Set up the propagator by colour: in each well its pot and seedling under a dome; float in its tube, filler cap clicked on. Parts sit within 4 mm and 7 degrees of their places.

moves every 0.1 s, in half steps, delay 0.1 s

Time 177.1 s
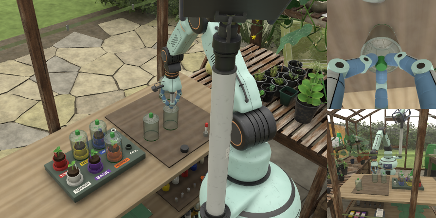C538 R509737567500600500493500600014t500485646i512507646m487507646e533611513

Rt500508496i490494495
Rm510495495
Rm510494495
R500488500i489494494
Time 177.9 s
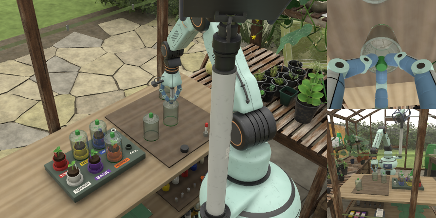C538 R508729567500600500493500600013t500486646i512507646m487507646e534608510

R481404483m512493494
R476404477500498500500t500510495
R471404472m512493493
R462414463
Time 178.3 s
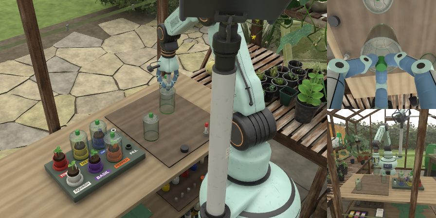C538 R504708563500600501492499600013t500486646i512507646m487507646e537599500

R450426453498498500500
R439444443
R431464434498496498500
R426478428
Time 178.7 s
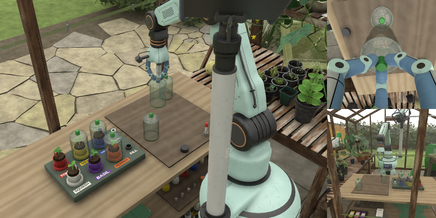C538 R492693551500600500490500600013t500486646i512507646m487507646e538593489

R424486427500496500500
R424488427500496502500
R426490428498496502500
R424492428498494500500
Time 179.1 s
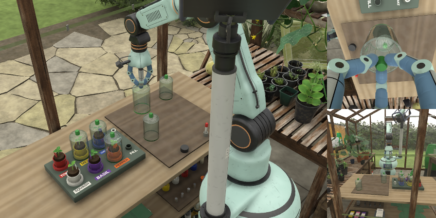C538 R475690535500600501487499599013t500486646i512507646m487507646e534592482

R422496427
R422498427500496502500
R426502426498496502500
R426506426498496500500
